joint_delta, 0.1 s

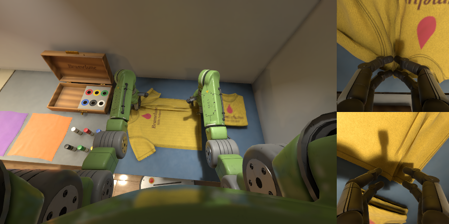R joints 3 -10 46 67 135 128 112, 483 -219 39, 0 1 -100, 94 33 1, 44, tips 18 -31 147, 18 30 146, -18 30 147, -18 -30 146. L joints -6 7 37 51 39 -116 35, 546 145 14, 0 0 -100, -98 18 0, 0, tips 19 9 144, 18 -6 143, -18 -7 144, -18 8 144. Torso joints 735. Base. Head -6 63. Camera 95 -7 782, 45 -4 -89, -10 -100 0

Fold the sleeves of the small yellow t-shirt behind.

R502497509492506492413501t500499500i500502500m500502500r500498500 L500502495498496507497501t500478488i500529482m500530481r500469481 B500500500
